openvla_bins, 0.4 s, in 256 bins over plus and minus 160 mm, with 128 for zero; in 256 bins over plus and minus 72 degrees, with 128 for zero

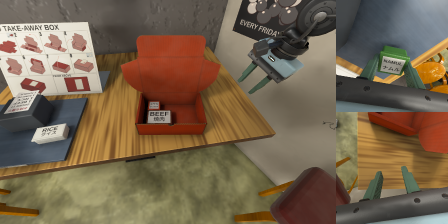R 256 -89 431, -19 48 86, -49 -80 34, 41. L -705 23 504, -15 48 86, -81 45 -39, 51. Base. Head 0 50. Camera 456, 0 -64 -77

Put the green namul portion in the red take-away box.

128 128 128 128 128 128 94 143 94 90 128 129 129 113 128 128 128 128 128
